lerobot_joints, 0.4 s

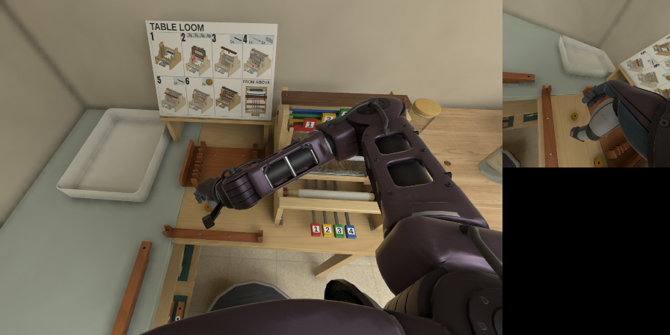R joints 78 26 -113 124 26 -58 89, 372 58 956, -9 14 -99, 83 56 0, 47, tips 13 9 105, 20 68 106, 6 69 105, -8 34 55, -18 33 50. Torso joints 777. Base. Head -10 56. Camera 121 -14 1486, 55 -10 -83, -17 -99 0
{"j1.pos": 77.5, "j2.pos": 26.3, "j3.pos": -113.0, "j4.pos": 124.3, "j5.pos": 25.8, "j6.pos": -57.7, "j7.pos": 89.4, "grip.pos": 58, "thumb_x.pos": 12.8, "thumb_y.pos": 9.4, "thumb_z.pos": 104.7, "index_x.pos": 19.7, "index_y.pos": 68.4, "index_z.pos": 105.5, "middle_x.pos": 5.6, "middle_y.pos": 68.8, "middle_z.pos": 105.4, "ring_x.pos": -8.3, "ring_y.pos": 34.1, "ring_z.pos": 55.3, "little_x.pos": -17.8, "little_y.pos": 32.8, "little_z.pos": 49.9, "t1.pos": 776.9, "forward.pos": 0.0, "left.pos": 0.0, "turn_left.pos": 0.0, "pan.pos": -9.9, "tilt.pos": 55.9}

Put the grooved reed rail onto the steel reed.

{"j1.pos": 69.6, "j2.pos": 11.6, "j3.pos": -114.3, "j4.pos": 108.8, "j5.pos": 22.9, "j6.pos": -52.4, "j7.pos": 86.6, "grip.pos": 59, "thumb_x.pos": 12.9, "thumb_y.pos": 9.2, "thumb_z.pos": 104.8, "index_x.pos": 20.1, "index_y.pos": 68.1, "index_z.pos": 105.5, "middle_x.pos": 5.6, "middle_y.pos": 68.9, "middle_z.pos": 105.4, "ring_x.pos": -8.3, "ring_y.pos": 34.1, "ring_z.pos": 54.5, "little_x.pos": -17.6, "little_y.pos": 32.8, "little_z.pos": 49.9, "t1.pos": 777.2, "forward.pos": 0.0, "left.pos": 0.0, "turn_left.pos": 0.0, "pan.pos": -9.9, "tilt.pos": 55.8}
